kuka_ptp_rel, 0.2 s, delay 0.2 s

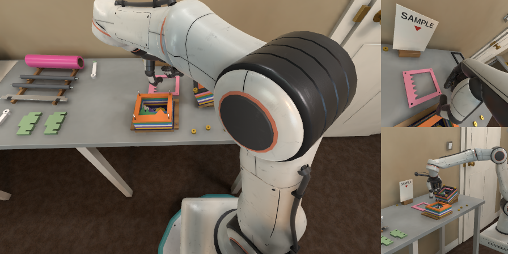R joints -40 11 94 -65 90 70, 561 251 868, 0 0 -100, 69 -73 0, 9, tips 24 45 155, 25 88 157, 9 62 105, -14 57 94, -30 56 84. Torso joints 273. Base. Head 0 54. Camera 14 157 1329, 58 0 -81, 0 -100 0

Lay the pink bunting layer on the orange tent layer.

PTP_REL {A1 1.89, A2 0.45, A3 -0.04, A4 3.02, A5 -7.43, A6 -4.96}
GRIP(8.5)
